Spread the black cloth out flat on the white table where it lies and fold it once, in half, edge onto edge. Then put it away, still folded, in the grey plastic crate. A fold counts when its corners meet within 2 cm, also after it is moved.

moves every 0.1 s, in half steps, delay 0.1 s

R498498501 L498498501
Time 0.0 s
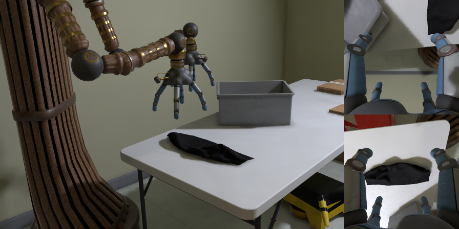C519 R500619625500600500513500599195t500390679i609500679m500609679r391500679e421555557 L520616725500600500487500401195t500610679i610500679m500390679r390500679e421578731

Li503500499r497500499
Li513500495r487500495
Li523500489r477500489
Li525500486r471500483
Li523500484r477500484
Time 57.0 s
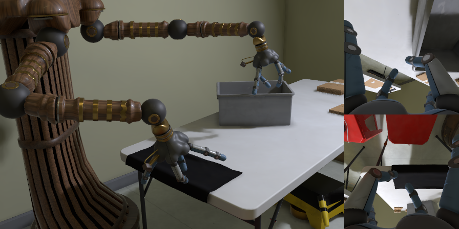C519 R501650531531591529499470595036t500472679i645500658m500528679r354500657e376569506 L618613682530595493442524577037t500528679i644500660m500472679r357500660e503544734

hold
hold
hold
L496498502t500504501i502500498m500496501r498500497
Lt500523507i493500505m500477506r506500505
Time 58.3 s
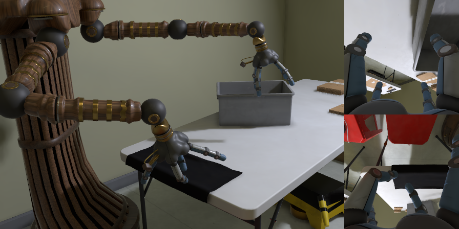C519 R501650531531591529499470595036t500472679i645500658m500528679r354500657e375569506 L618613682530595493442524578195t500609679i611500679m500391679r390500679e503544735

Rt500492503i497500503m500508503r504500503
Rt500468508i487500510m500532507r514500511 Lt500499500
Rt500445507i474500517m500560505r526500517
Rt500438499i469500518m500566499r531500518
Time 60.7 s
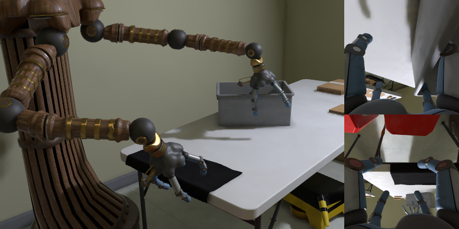C519 R500656531544580541492458590127t500422679i567500679m500568679r433500679e366585512 L613638680527596496444519581195t500610678i610500679m500390679r390500679e501557732

R498512501508500490500t500510500i488500500m500488500r512500500 L443498445505514515500
R496514502508500489500t500511500i495500500m500495500r505500500 L437498441503514516500e501492449
R496514502508500489500t500512500i495500500m500495500r505500500 L436498444504514518500e497492446
R496512502508500489500t500512500m500497500 L439498445506516517500
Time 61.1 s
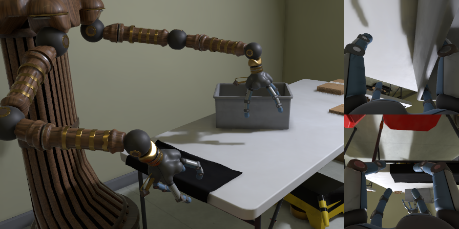C519 R500659531549574546489452587105t500433679i556500679m500557679r444500679e363590515 L602638670517598496451512586195t500610679i610500679m500390679r389500678e501556728

R497514504509500491500t500501499i496500499m500496499r504500499 L437498441506516517500r503499501
R498512501509500491500t500506498i488500497m500487497r512500497 L437496441504516514500r504499501
R498512501508500489500t500504500i499500500m500499500r500500501e501528517 L436498444502516510500t500499500
R497510504508500489500t500507500i494500499m500494499r506500499 L437498445502514508500r504498501
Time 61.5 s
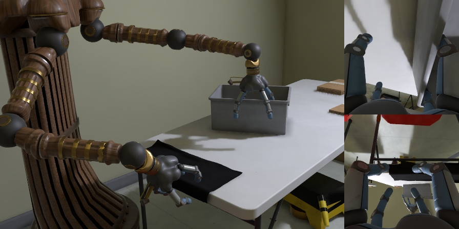C519 R500662531554567551486447584091t500441678i551500678m500552678r449500678e362598519 L590638658506600498461504592195t500610679i610500679m500390679r389501678e501555720

R497510504509500491500t500499501i506500501m500506501r494500501 L436498444501514506500
R499512503509500491500t500501500i501500500m500501500r499500500 L436498444502514504500e496502482
R498512501508500489500t500500501i505500501m500505501r495500501 L436500444501514502500r502499501e500498480
R497510504508500489500 L438498443501514502500
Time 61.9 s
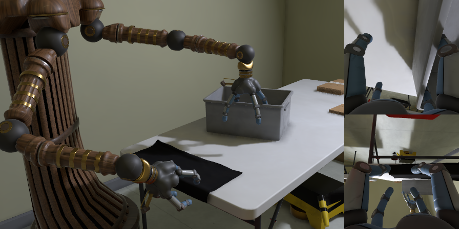C519 R500665532559558556481442579086t500446679i551500678m500551678r449500678e361606525 L575638644502600499473501596195t500610679i610500679m500390679r391500678e501556720

R498510501509502491500 L438498443500512504500
R499510503509500491500 L439498445500512504500r501499501
R500512504509500491500 L442498447501512502500
R501516506504500494500 L442498447501510502500t500498501
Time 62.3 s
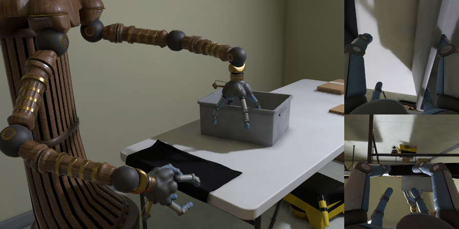C519 R500667532563550560477439576088t500447679i553500679m500554679r447500679e361611529 L564638633501600500481501598195t500610679i610500679m500390679r390500679e500556717

R504522509501500497500 L444498447501508502500e492498464
R507524510 L445498448500508500500e493498466
R508520512 L445498448500508500500e491502467
R507516510 L446498450500508500500r501500501e491502462
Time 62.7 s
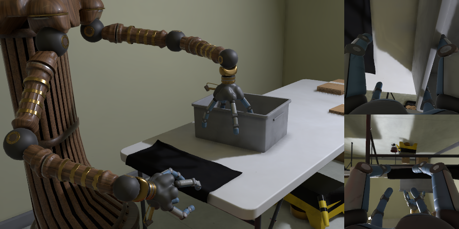C519 R502672533564547561475438574088t500447679i553500679m500554679r447500679e363615532 L552638622500600500488500599195t500610679i610500679m500390679r391500679e499556712

R507514510 L446498450500508500500e490502460
R507510510 L448498449498508501500e490502460
R506508508 L449500453498508501500
R503506505 L457498460500506500500
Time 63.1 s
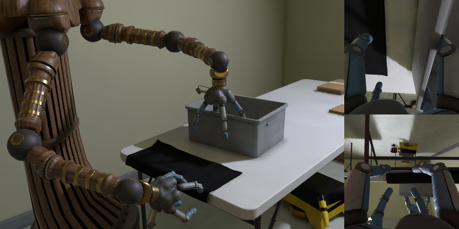C519 R503676535564547561475438574088t500447679i553500679m500554679r447500679e366616533 L542638611500600500495500600195t500609679i610500679m500390679r389500679e498556706

R502504504 L469498472500504500500
R500500504 L482498486r502499500
hold
Lt500499500r502499500
